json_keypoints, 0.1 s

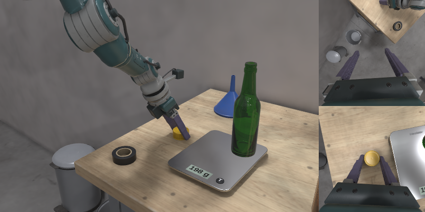R 317 -290 17, 45 -13 -88, -29 -96 0, 46. L 237 -29 273, 0 -15 -99, -71 -70 11, 80. Camera -292 -763 446, 68 61 -41, 66 -75 -4
{"right": {"points": [263.6, -273.8, 123.5, 326.9, -258.1, 17.5, 307.7, -321.5, 17.3]}, "left": {"points": [236.5, -10.8, 391.8, 201.4, -63.9, 278.4, 271.9, 6.2, 267.9]}}

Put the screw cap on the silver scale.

{"right": {"points": [264.1, -274.5, 130.5, 326.1, -264.4, 24.5, 309.0, -318.0, 24.3]}}
